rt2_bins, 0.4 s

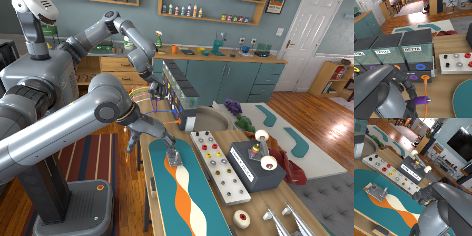R 444 -421 1175, 0 0 -100, 100 0 0, 96, tips 17 -13 122, 29 106 123, 6 107 125, -18 107 121. L 522 -29 1113, 0 -38 -93, -85 -49 20, 0, tips 15 -37 107, 24 -52 109, 6 -45 64, -14 -43 56. Base. Camera 393 -825 1570, 24 79 -56, 97 -21 12

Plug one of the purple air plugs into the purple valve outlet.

0 128 128 128 128 128 128 0 128 128 128 128 128 128 128 128 128 128 128 128 124 117 213 88 129 149 255 128 128 128 128 128 128 128 128 128 128 128 128 128 128 128
